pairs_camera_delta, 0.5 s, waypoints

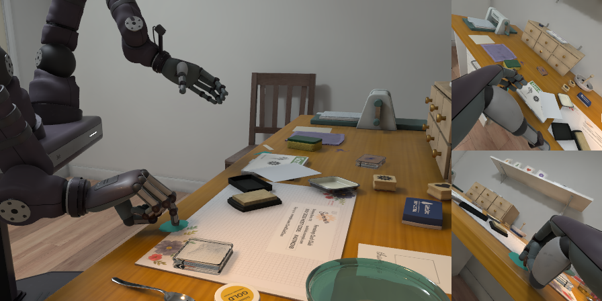R -95 124 716, 74 62 27, 66 -75 -8, 0, tips 22 46 89, 16 43 140, 7 35 80, -9 32 70, -22 31 63. L -59 -156 1082, 47 69 -56, -78 2 -62, 114, tips 15 24 137, 21 -109 141, 4 -109 141, -13 -110 136, -28 -111 118. Camera 307, -1 -97 -24

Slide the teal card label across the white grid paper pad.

R: position x=-32 y=+1 z=+13 rotation rx=-0.1 ry=-8.5 rz=-1.8 thumb thumb_x=+0 thumb_y=+0 thumb_z=-1 index index_x=+0 index_y=-3 index_z=-1 middle middle_x=+0 middle_y=-1 middle_z=+0 ring ring_x=+0 ring_y=+0 ring_z=+0 little little_x=+0 little_y=+0 little_z=+0 | L: position x=+0 y=+0 z=+0 rotation rx=-0.1 ry=+0.0 rz=-0.1
